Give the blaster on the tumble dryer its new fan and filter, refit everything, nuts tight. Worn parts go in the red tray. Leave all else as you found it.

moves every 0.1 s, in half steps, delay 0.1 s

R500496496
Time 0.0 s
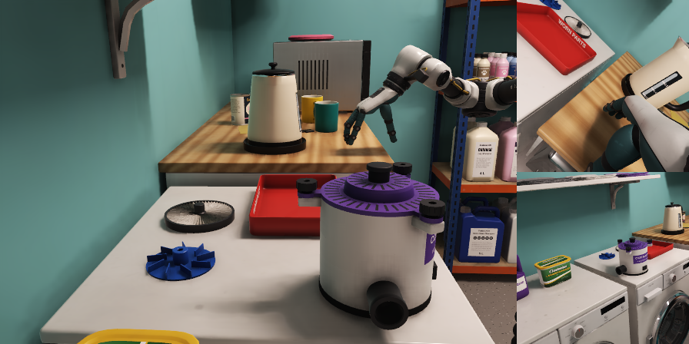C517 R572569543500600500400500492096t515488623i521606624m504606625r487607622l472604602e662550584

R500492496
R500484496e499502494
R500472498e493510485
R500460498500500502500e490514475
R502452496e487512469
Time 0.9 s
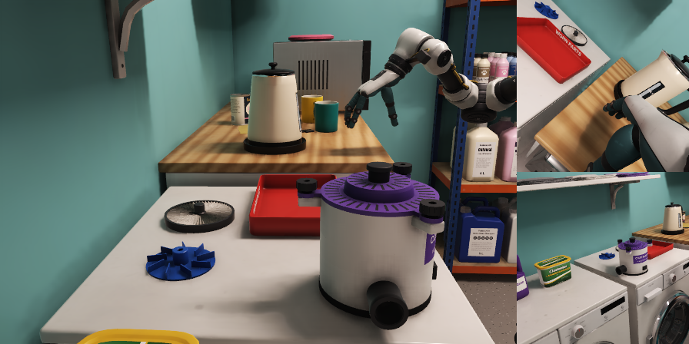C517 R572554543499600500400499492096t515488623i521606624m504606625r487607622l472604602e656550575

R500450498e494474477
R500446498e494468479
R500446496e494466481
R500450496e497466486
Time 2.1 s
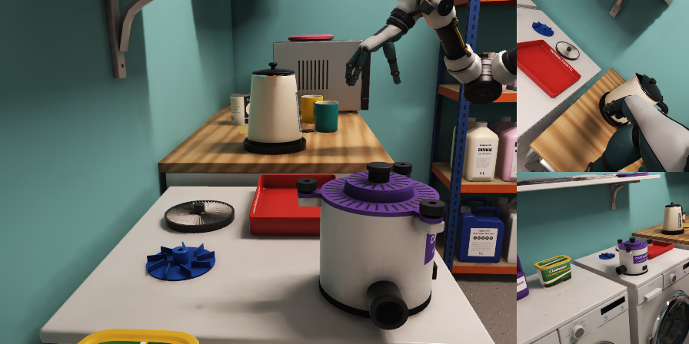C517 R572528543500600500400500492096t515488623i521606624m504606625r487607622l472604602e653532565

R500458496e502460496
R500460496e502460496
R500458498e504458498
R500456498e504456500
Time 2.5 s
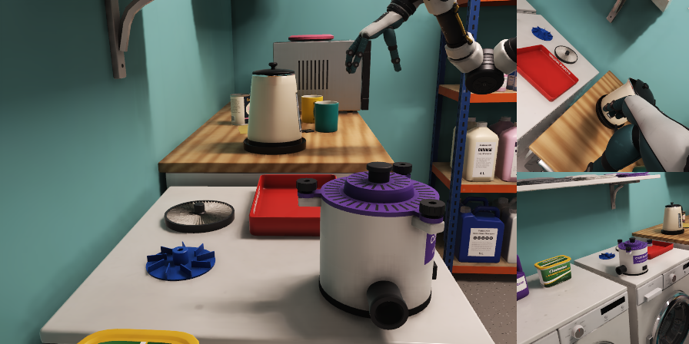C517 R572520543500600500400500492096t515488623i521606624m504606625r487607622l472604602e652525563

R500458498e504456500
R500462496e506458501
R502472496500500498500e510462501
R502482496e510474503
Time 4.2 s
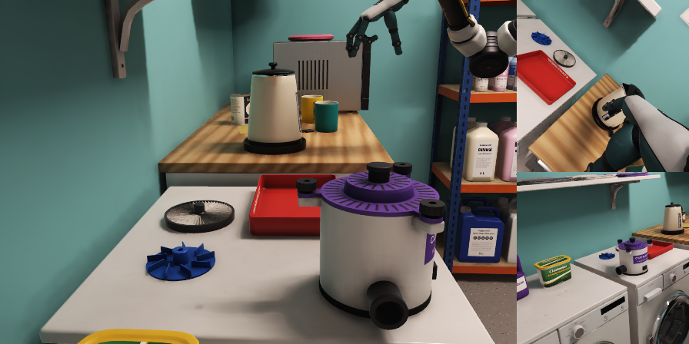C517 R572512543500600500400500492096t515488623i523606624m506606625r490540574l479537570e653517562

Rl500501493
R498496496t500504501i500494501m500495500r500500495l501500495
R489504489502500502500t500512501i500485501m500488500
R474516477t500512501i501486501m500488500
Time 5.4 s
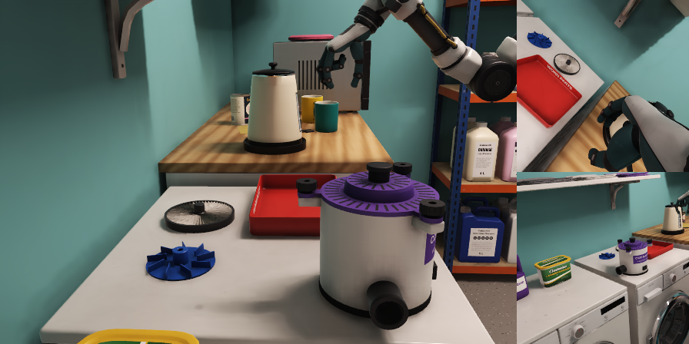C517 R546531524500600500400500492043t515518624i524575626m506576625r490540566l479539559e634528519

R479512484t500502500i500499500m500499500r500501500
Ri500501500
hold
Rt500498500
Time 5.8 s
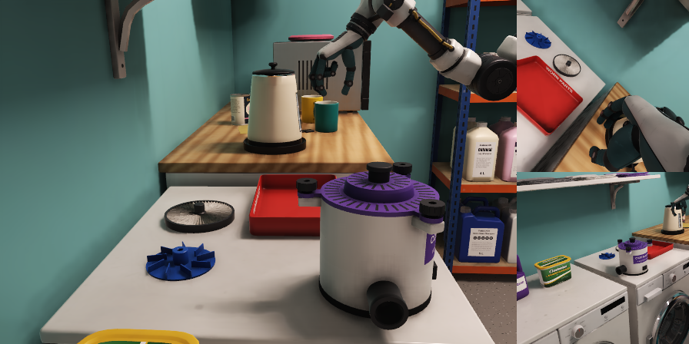C517 R543533522500600500400500492040t515520624i524574625m506575625r490540566l479539559e633527516

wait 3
R504494496
hold
R504494496
hold
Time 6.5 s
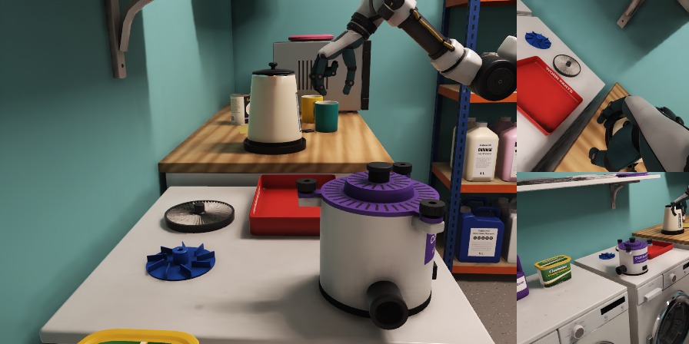C517 R543533522500600500400500492040t515519624i524574625m506575625r490540566l479539559e633527516

hold
B500500501
B500499506
B501497514
B502495524
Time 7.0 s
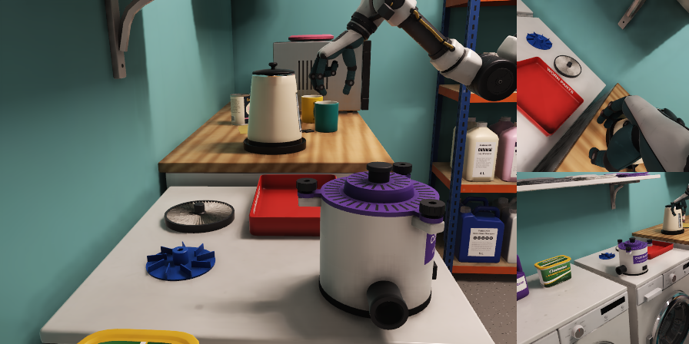C517 R542533520500600500400500491040t515519624i524574625m506575625r490540566l479539559e632527515

B503494534
B504492543
B504490550
R502496496 B505489558
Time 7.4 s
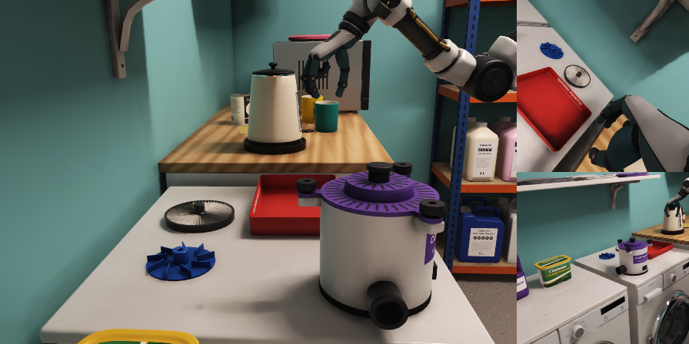C517 R535533505500600500402500479040t515519624i524574625m506575625r490540566l479539559e625527511

B505488565
B506487571
B507486576
B508485581
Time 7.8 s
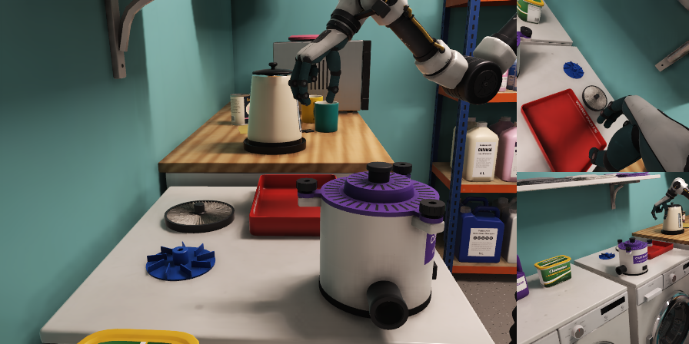C517 R527533477500600500408500460040t515519624i524574625m506575625r490540566l479539559e613527501

B507484584
B507484585
B508484585
B508484585
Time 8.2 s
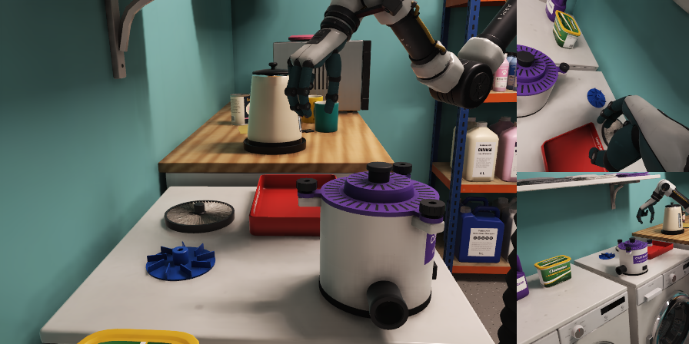C517 R524533442499600500421500439040t515519624i524574625m506575625r490540566l479539559e602527486

B507485584
B507485582
B507486579
B507486573
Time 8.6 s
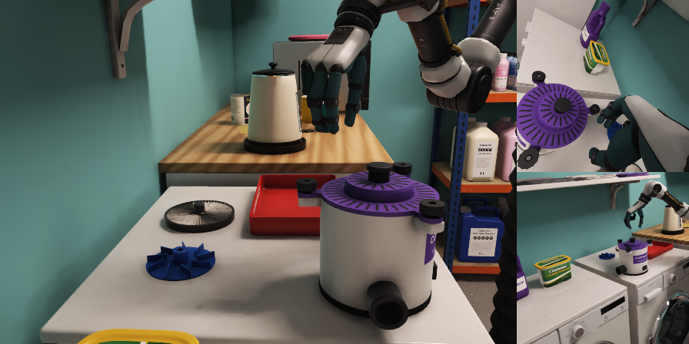C517 R530533409499600500437500422040t515519624i524574625m506575625r490540566l479539559e596527470

B506487569
B505488562
B504490556
B504492547
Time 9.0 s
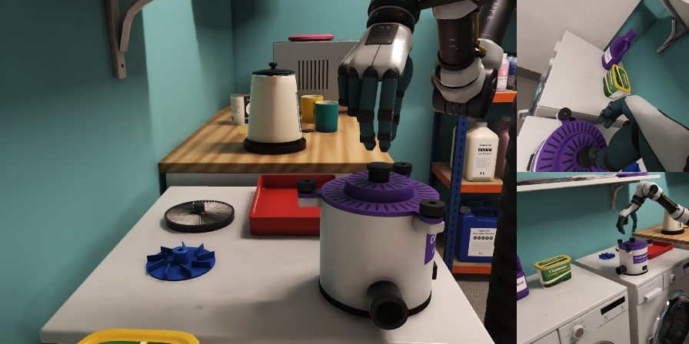C517 R539533384499600500453500412040t515519624i524574625m506575625r490540566l479539559e593527456

B503493539
B503494529
B502496520
B501498510
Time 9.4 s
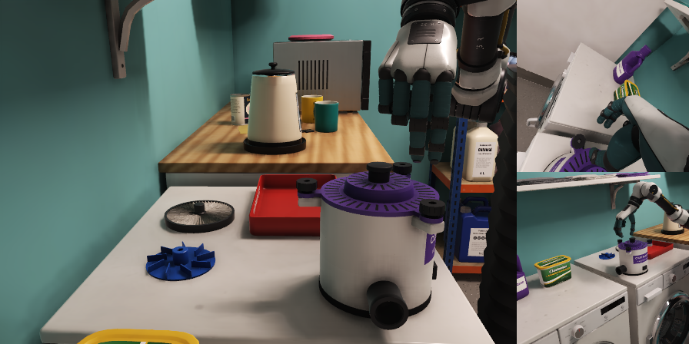C517 R546533372499600500461500408040t515519624i524574625m506575625r490540566l479539559e593527449

hold
hold
hold
hold
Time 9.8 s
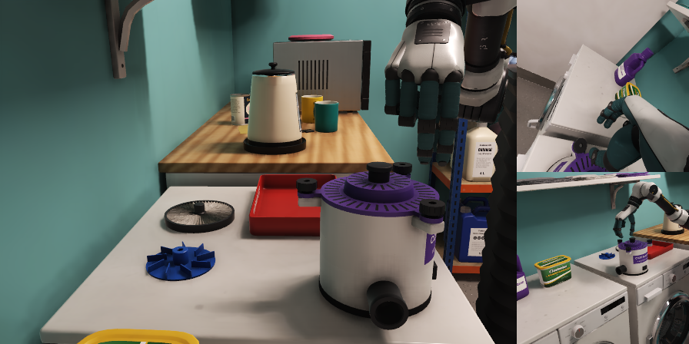C517 R547533372499600500461500408040t515519624i524574625m506575625r490540566l479539559e593527449

hold
hold
R504492502500506500500
R504484502500514500500
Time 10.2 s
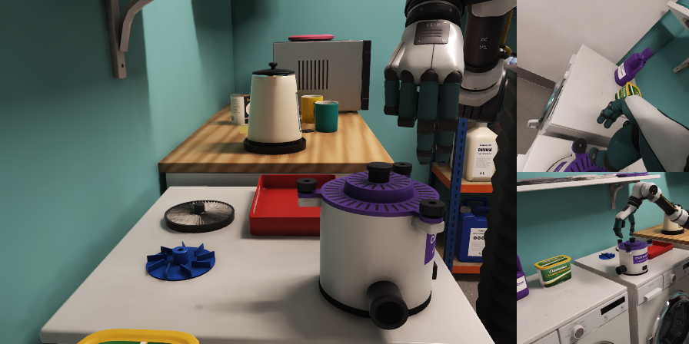C517 R546533372500600500460500408040t515519624i524574625m506575625r490540566l479539559e593527449

R506474505500524500500
R507470507500530500500
R509474509500536500500
R509486509500538500500
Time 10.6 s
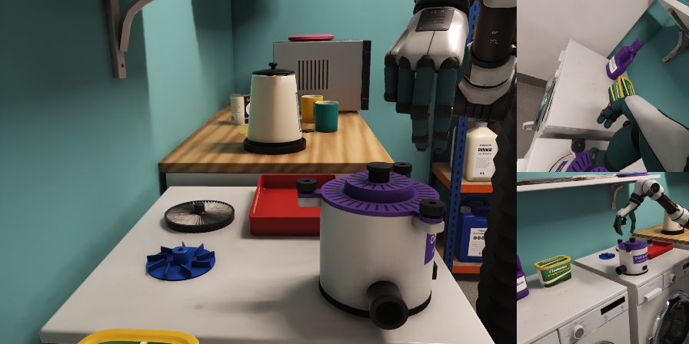C517 R547529373500600500444500417040t515519624i524574625m506575625r490540566l479539559e597527446

R507508507500536500500
R506528505500532500500
R504536502500526500500
R502534500500520500500
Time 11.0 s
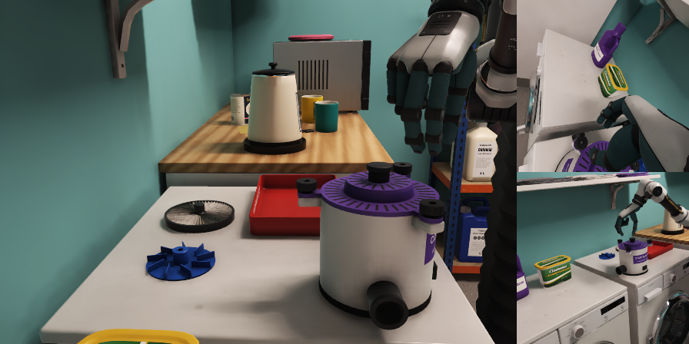C517 R548533374500600500427500431040t515519624i524574625m506575625r490540566l479539559e602529445

R504530500500516500500
R504526500500512500500
R504514502
R502504502
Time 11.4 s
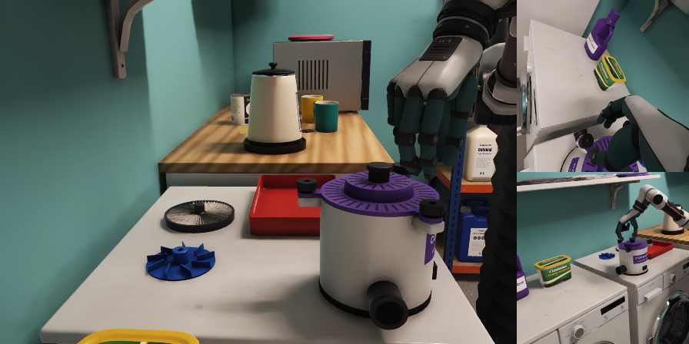C517 R548538374500600500422500438040t515519624i524574625m506575625r490540566l479539559e605530446

hold
hold
R504512500
R506530501
R506542501
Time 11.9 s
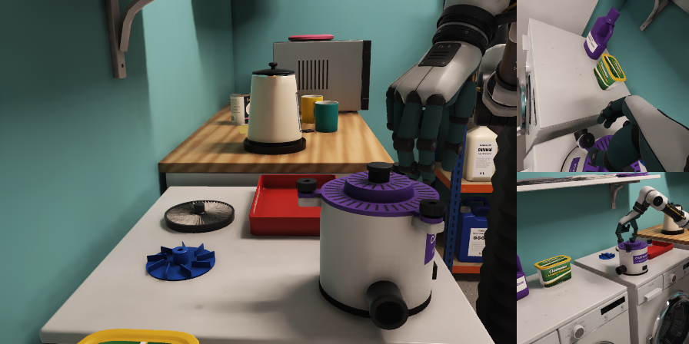C517 R548541374500600500422500438040t515519624i524574625m506575625r490540566l479539559e605531447

R504540500500500502500
R504534500
R504526500t500505500i500495500m500495500
R502512500
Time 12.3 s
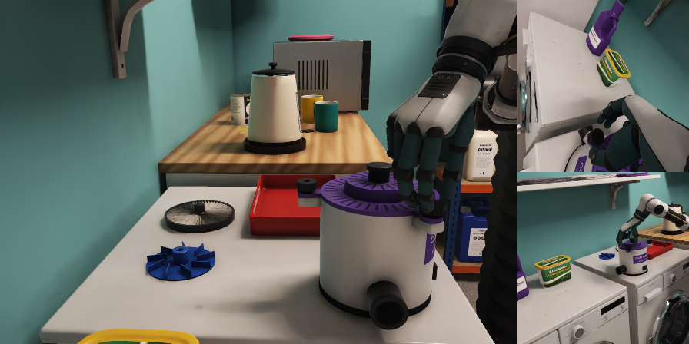C517 R548548373500600500422500438038t515520624i524573626m506574625r490540566l479539559e607533450

R502504502t500505500i500495500m500495500
Rt500504500i500494500m500495500
Rt500504500i500495500m500495500
Rt500504500i500494500m500495500
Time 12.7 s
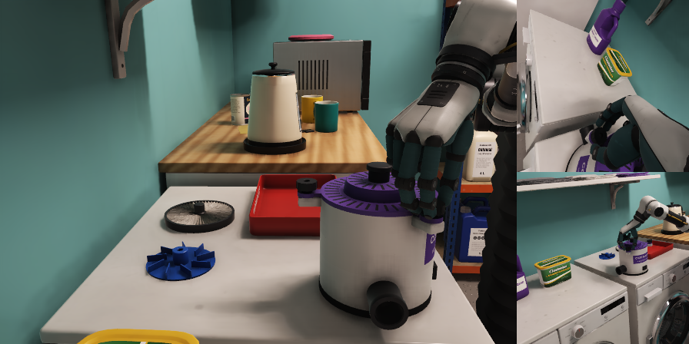C517 R548549374500600500422500438025t515526624i524566626m506567626r490540566l479539559e607534450

Rt500504500i500497500m500497500
Rt500503499i500497499m500498499
Rt501513496i499493497m500493497r500500498l500500498
Rt502522493i498489496m500489495r500500497
Rt502524492i498487496m500488495r500500497l501500497
Rt502524492m500488495r500500497
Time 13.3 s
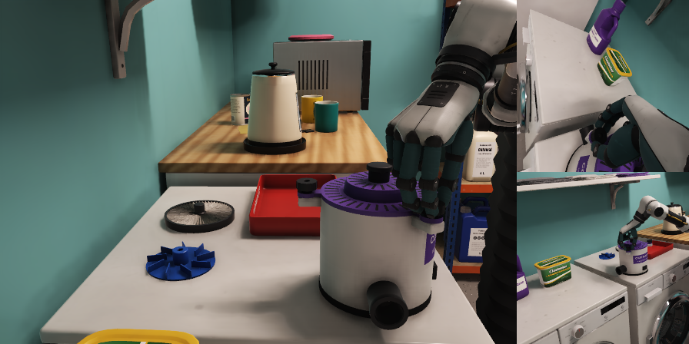C517 R548549374500600500422500438020t516529624i524564625m506565625r490540563l479539557e607534450

Rr500500497l501501497
Rr500500497
R504494500500494500500m499488495r500500497l500500498
R504494500500482500500r500501497l500500498
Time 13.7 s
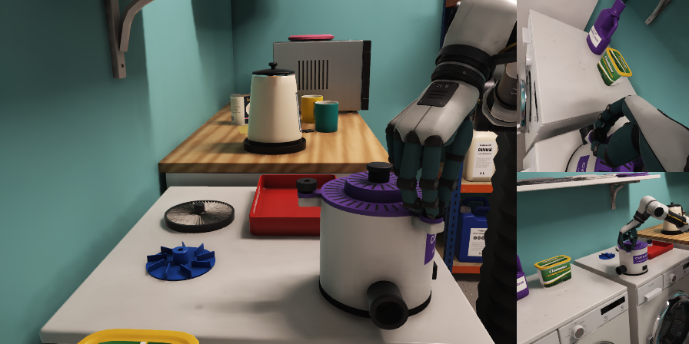C517 R548549374500600500422500437020t516529624i524563625m506565625r490540560l479540554e607534450

R504494500500468500500
R502494500500456500500
R504494500500450500500r500501498l500501499
R504494500500446500500
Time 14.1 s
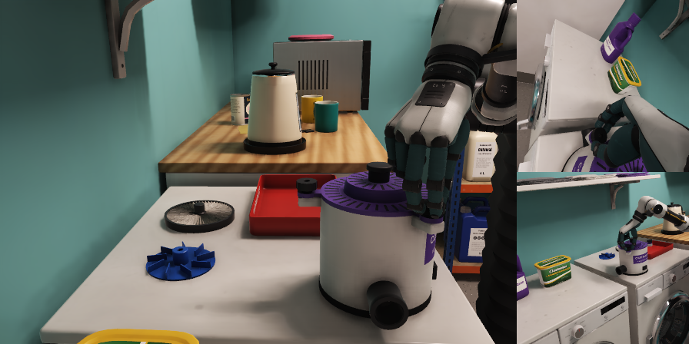C517 R548549374500600500441500419020t516529624i524563625m506564625r490541557l479540552e602534453

R504496500500432500500
R502496500500412500500r499501499l500501499
R502496500500396500500
R502494500498390500500
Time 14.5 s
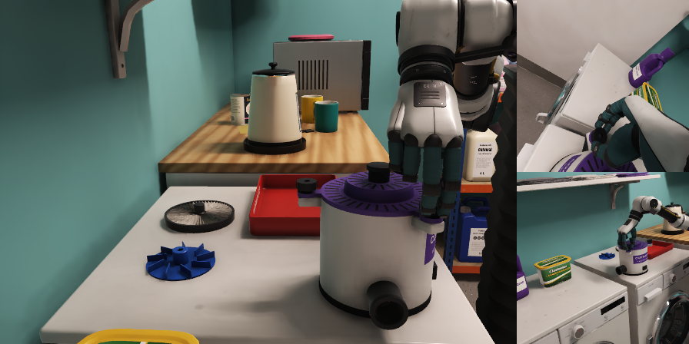C517 R548549374499600501491501400020t516529624i524563625m506564625r490542556l478542551e590531457

R504496500498388498500
R504494500500386498500
R504494500500398498500
R504494500498418500500
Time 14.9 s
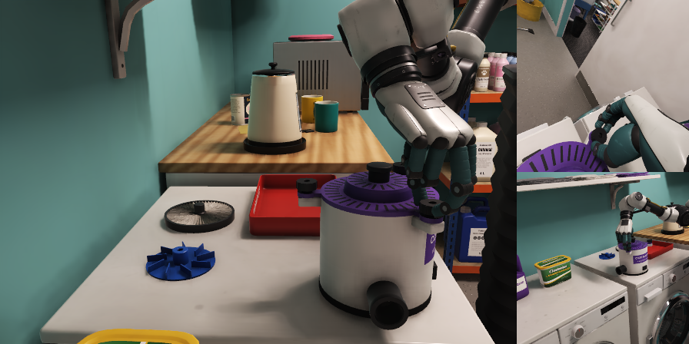C517 R548549374500600501559501419020t516529624i524563625m506564625r490542556l478542551e579519451

R504494500498446500500t500513496i499494498m500495498
R506494501500472500500t499500500i500499500m500501500
R504494500500506500500t499498500i500502500m500502500
R504496500500546500500t500497500i500504500m500504500
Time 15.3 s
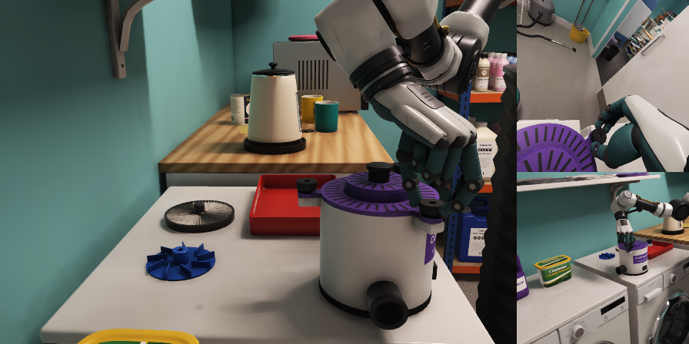C517 R548549373500600500576500435024t516526625i524564625m506565625r490542556l478542551e578514446

R504498502500582500500t500494500i500510500m500508500r500499502l500499501
R504498502500606500500t499494499r501497503l501497503
R504498502500620500500t499496500r500499506l500499504
R504498500500626500500t499499500i499501500r500499504l501499503
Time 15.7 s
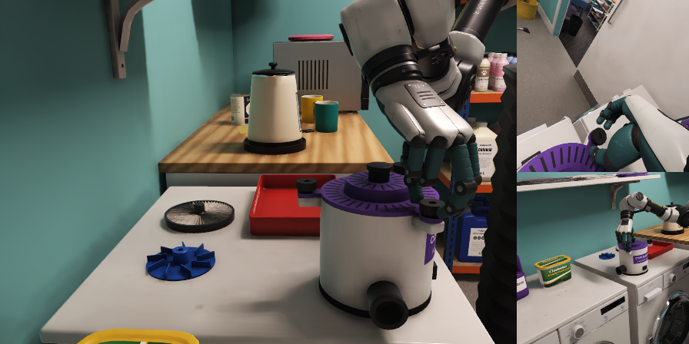C517 R548549374500600500522500403038t515520624i524573625m506573625r490540559l478539554e584527457

R504498498500626500500r500500503
R504498498500626500500r500500502l500500503
R504498500502626500500r500500502
R502498502502626502500r500500502l500500503
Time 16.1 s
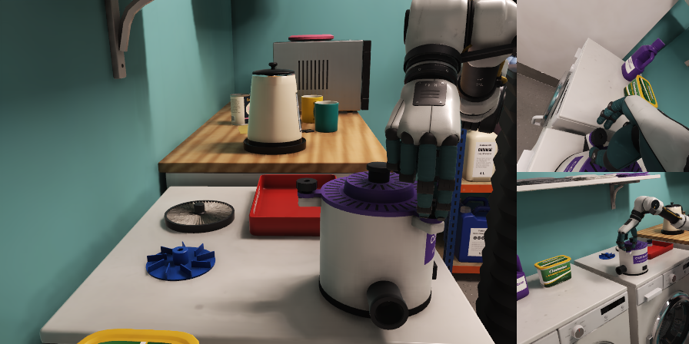C517 R548549373501600499443500418038t515520624i523573625m506573625r490540563l478540557e601534454

R502498502502626502500r500500502
R502498500502626502500r500500502
R504496500502626500500t500505500i500495500m501496500r500500502l501500501
R504496500504624500500
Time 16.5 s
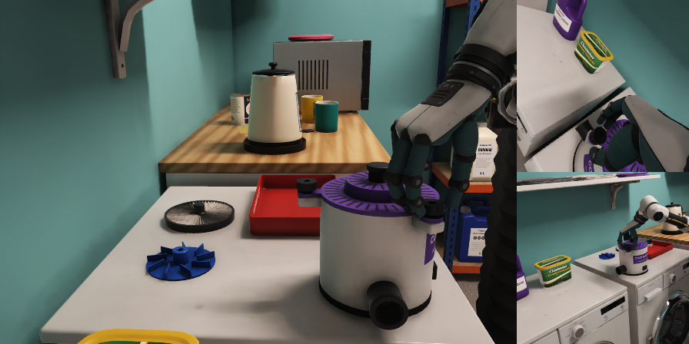C517 R548549374501600499401501486036t515521624i523572625m506572625r490540565l478539559e611529442

R504496500504618500500t500505500i500495500m500496500
R504494500502604502500t500504500i500495500m500495500
R504494502502576502500t500504500i500495500
Rt500504500i500499500m500495500
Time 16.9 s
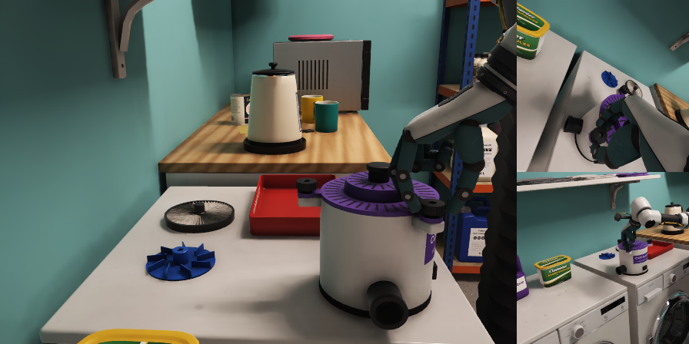C517 R548549373500600500415500552024t515527624i524566626m507567625r490540566l479539560e608515430

R504496504500512500500t500504500m500501500
Rt500505499i500496499m500498499
R504496502t501514496i499490498m499493497r500500497l500500498
R502496500500496500500t502523492i498486496m499488496
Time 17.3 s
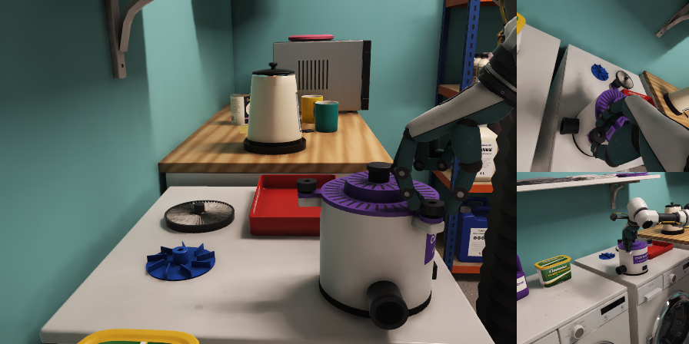C517 R548549374500600500417500556022t515529624i524565626m506566625r490540565l479539559e608514429

R502496500500470500500t501520493i498488496m499490496r500500497l501500497
R502496500500438500500t501518494m500492497r500500497
R504496500500404500500t502516495i499490497m500493498r500500497l501501498
R504496500500386500500t501515495i499491497m500494498r500500497l500500498
